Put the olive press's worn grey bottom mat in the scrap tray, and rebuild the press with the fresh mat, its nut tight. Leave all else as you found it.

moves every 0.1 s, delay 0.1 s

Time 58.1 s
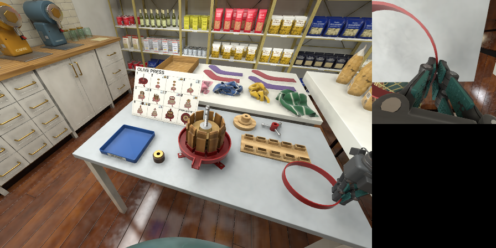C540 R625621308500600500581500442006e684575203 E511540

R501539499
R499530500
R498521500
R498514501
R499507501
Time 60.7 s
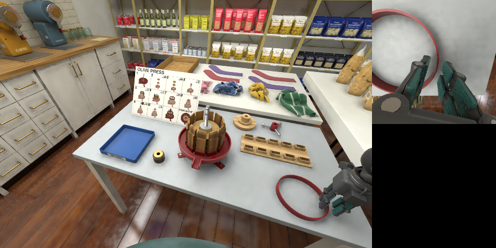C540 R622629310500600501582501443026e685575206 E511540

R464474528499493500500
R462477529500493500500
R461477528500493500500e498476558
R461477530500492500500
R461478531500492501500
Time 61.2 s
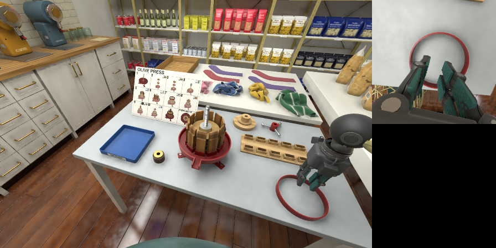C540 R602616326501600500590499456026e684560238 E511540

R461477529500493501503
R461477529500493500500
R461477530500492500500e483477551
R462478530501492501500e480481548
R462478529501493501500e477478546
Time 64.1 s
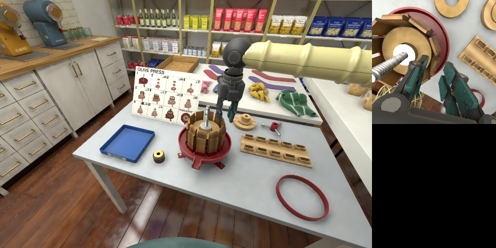C540 R539588373500600500600500501032e643531311 E511540

R499514500
R499509500
hold
hold
R500499500500500500468
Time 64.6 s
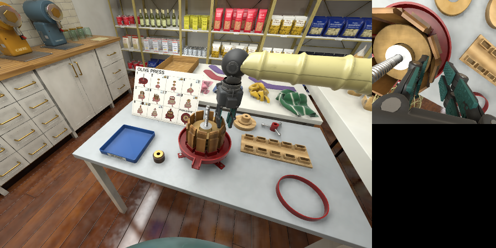C540 R539593373500600500600500501032e643533312 E511540

hold
hold
hold
hold
hold
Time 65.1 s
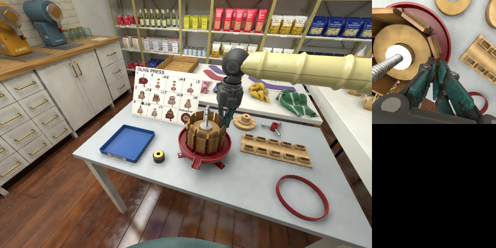C540 R539593373500600500600500501007e643533312 E511540

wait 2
R500494500e501501500
R500487500e500498499
R500481499e498493498
R502478499
R516482500500502500500
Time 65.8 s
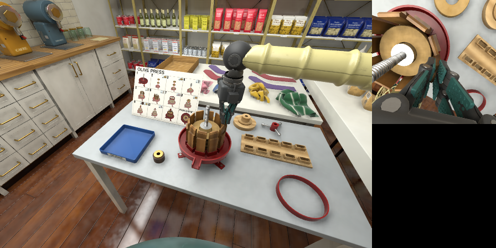C540 R539587373500600500600500501007e643531311 E511540

R531489500499506500500e518500481
R536497499499515500500e521504479
R533504498500524500500e519503479
R530508497500528499500e518502479
R531510497500529499500e517503480
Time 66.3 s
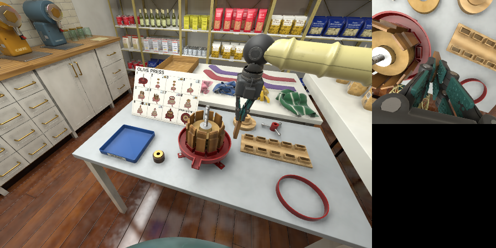C540 R555584372499600500596501473007e651531301 E511540

R532510497500529499500e517504479
R531510497500529499500e516505480
R530509497500528499500
R530508497500528500500
R531509497500529500500
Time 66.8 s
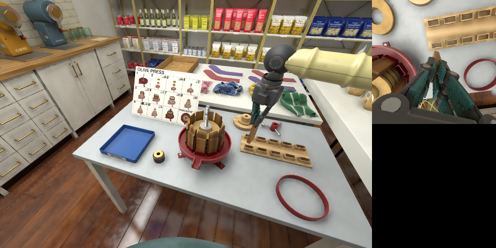C540 R574591371500600500563500422007e662534287 E511540

R531509497500528499500e514507480
R531509498500528499500e514510481
R531509498500528499500
R531509497500528499500
R530509497500529500500
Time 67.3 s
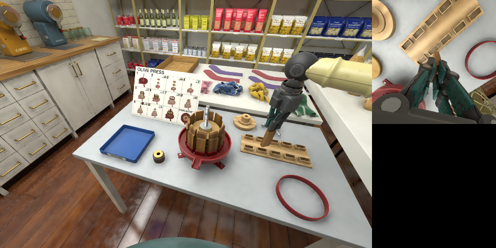C540 R592596370500600500513500401007e669537277 E511540

R531509497500529500500e511509481
R529510497500527499500
R521513498500520499500
R512514499500512499500
R505508499500505500500
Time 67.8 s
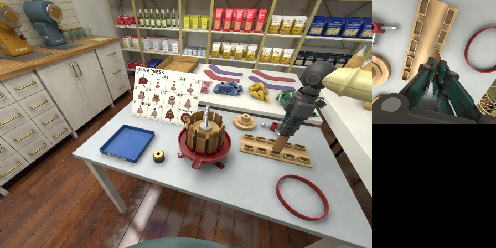C540 R606603369500600500471500404007e673541269 E511540

hold
hold
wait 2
R499500500
hold
R498500500
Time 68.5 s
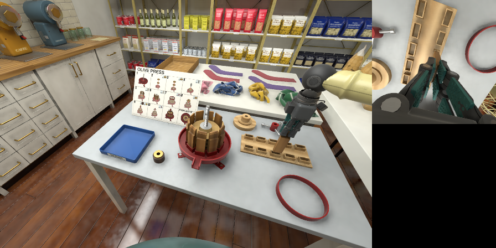C540 R606603368500600500470500405007e674541268 E511540

hold
hold
hold
R500501500
R499503500
R498504500500501500500
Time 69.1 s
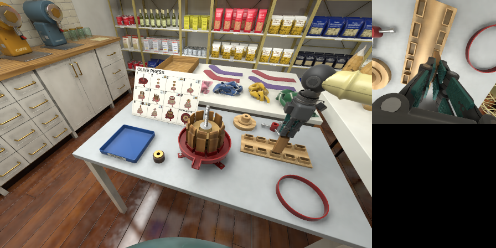C540 R606604368500600500470500405007e674542269 E511540

R499505500
R499505500
R499505500
R500505500
R500505500
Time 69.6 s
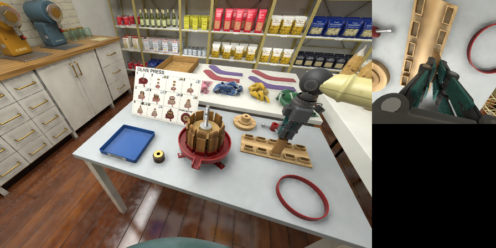C540 R605607368500600500469500405007e674542269 E511540

R499504500
R499504500
hold
hold
hold
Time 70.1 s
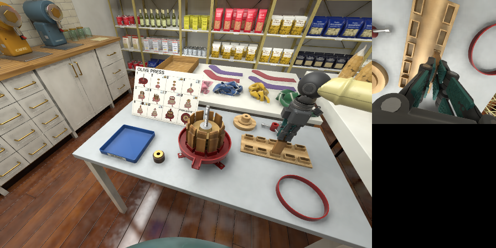C540 R605609369500600500469500405007e674543269 E511540

hold
hold
hold
hold
R500499500500500500516
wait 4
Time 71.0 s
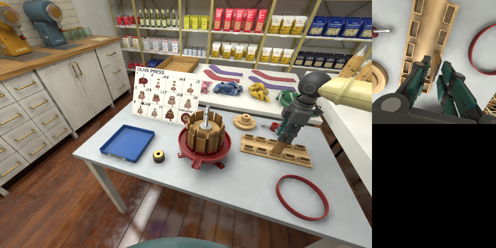C540 R606609369500600500469500405023e674543269 E511540

hold
hold
R499491500e500501500
R497482499500499500500
R486476499500494500500
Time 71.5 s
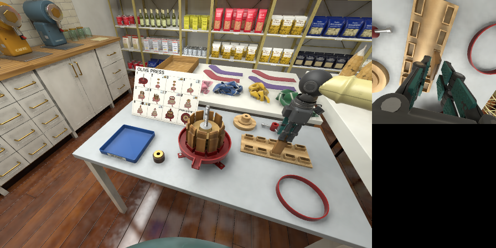C540 R605605368499600500470500405023e674542269 E511540

R473474498500488499503
R461478498500483499503e489487518
R455482497500479500500e487488522
R454485496499478501500e484486524
R453485496499478501500e483487525
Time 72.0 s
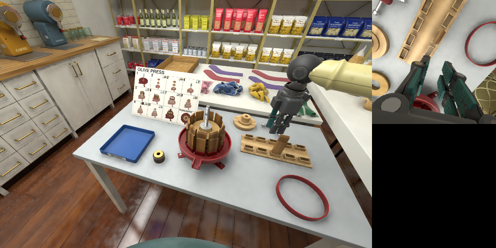C540 R585594367500600500502500400026e667535279 E511540

R452485496500477500500e482489526
R452485497500477500500e480487526
R453485497500478501503e478487526
R452484497500478501500e478487526
R453485496500478501500e476488526
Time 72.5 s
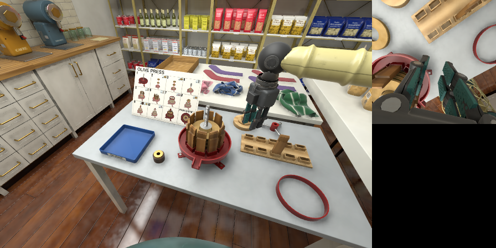C540 R558585365500600500545500411029e655527293 E511540

R454486496500479501500e475490526
R455490497500478501500e474493527
R458496497500477500500e476496526
R473508498500480500503
R488516499500485501500
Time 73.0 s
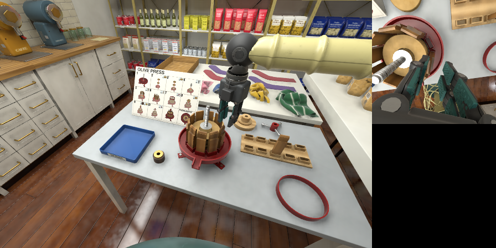C540 R536583363501600500577499436031e643524307 E511540

R498512500500493501500
R500504500
hold
hold
hold
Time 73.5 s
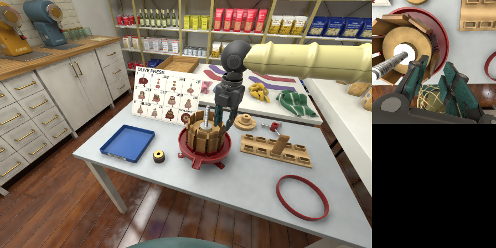C540 R535586363500600500581500441032e643526308 E511540

hold
hold
R499507500
R499515500
R499517500
R500514499e502509503
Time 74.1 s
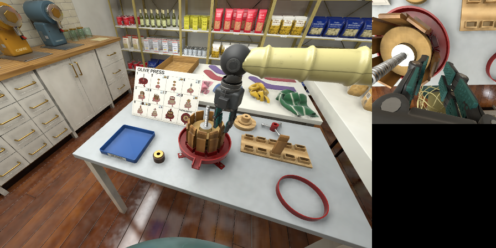C540 R535590363500600500581500441032e643527309 E511540

R500509499
hold
hold
R499499500500500500467
hold
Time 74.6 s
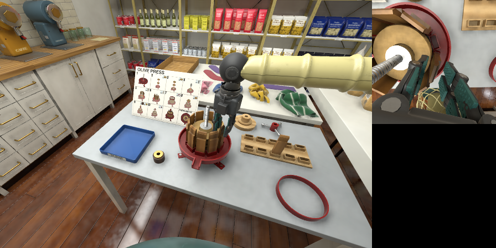C540 R535593363500600500581500441032e643529309 E511540

hold
hold
hold
hold
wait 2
R500494500
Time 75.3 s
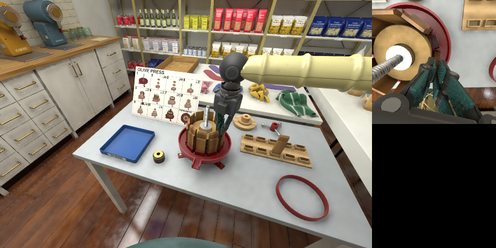C540 R535593363500600500581500441007e643529309 E511540

R500487500
R499480500
R502478499
R518481493500504500500e514497483
R536489489500510500500e526504472
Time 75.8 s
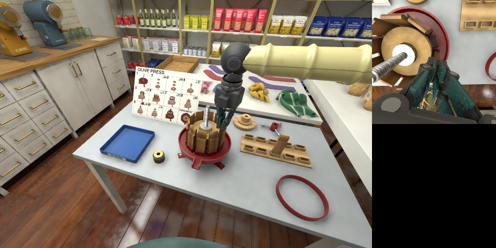C540 R537585362500600500581500441007e646525305 E511540

R546499497500518500500e529507469
R548506508499526500500e525509473
R546509514499530499500e521508476
R547510514500531499500e519508477
R548510513500530499500e518508477
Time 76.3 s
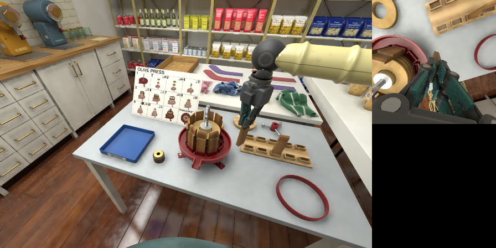C540 R562586364500600500548500412007e659530290 E511540

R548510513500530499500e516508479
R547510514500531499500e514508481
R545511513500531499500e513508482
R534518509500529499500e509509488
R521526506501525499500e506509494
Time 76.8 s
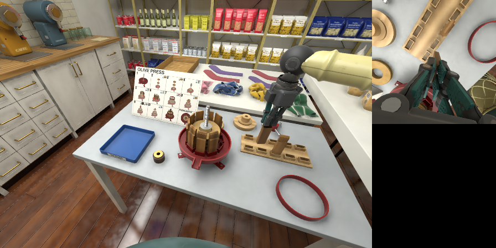C540 R588592371499600499491499400007e667535280 E511540

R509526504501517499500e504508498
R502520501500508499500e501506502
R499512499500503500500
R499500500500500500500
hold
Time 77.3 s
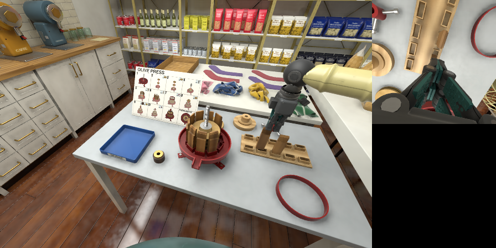C540 R592601373500600501469500405000e668537279 E511540

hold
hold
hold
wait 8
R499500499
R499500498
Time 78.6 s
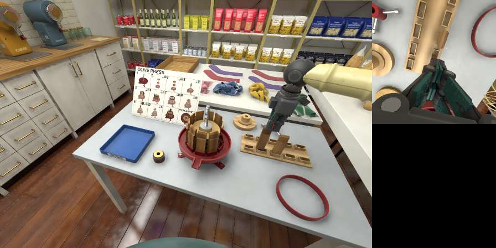C540 R592601373500600500470500405000e668537279 E511540

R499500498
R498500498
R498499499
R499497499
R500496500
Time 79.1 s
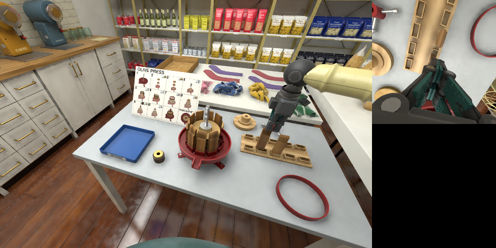C540 R591600372500600500470500405000e668537279 E511540

R499495501500500500516
R496495503
R494496504500500500529
R493497505
R494497505
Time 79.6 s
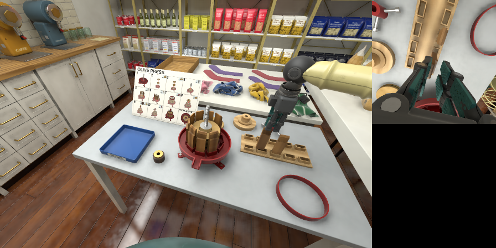C540 R590598373500600500470500405032e666535281 E511540

R497498504
hold
R499500500
hold
hold
hold
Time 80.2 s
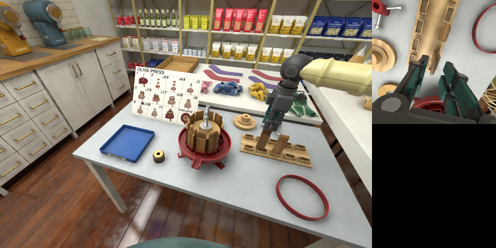C540 R588598375500600500470500405031e665534282 E511540

R500507499
R499514499e501508503
R499517500e501509504
R499515500e501506502
R499508499
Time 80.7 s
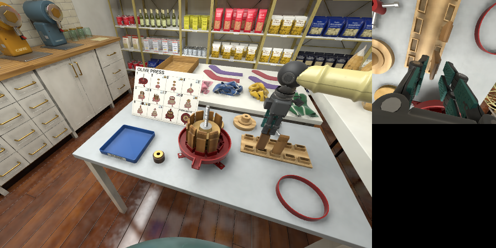C540 R588605374500600500470500405031e666538283 E511540

hold
R500499500
R500500500499500500468
hold
hold
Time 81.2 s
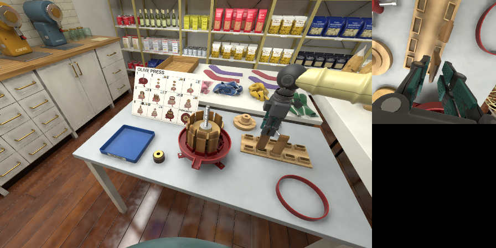C540 R588605374500600499470499405007e666538283 E511540

hold
hold
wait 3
R501496499
R503493498
R506494496
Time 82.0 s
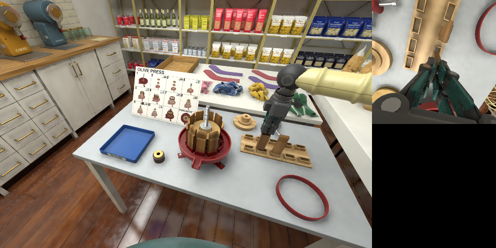C540 R589604374500600499470499405007e666537282 E511540

R508497495500501499500
hold
R501500499500500500500
R499500500
hold
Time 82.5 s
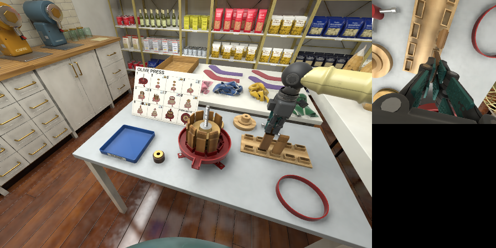C540 R592603373500600499469499405007e667537280 E511540

hold
R499502500
R499504500
R499505500
R499505500
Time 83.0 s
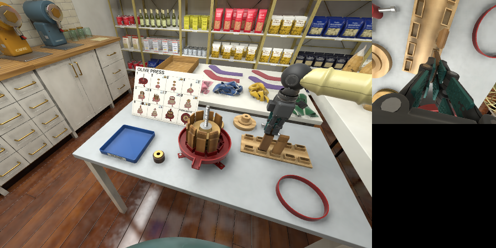C540 R591605373500600499469499405007e667538280 E511540

R500505500
R500505500
R500506500
R499506499e502506500
R499505499
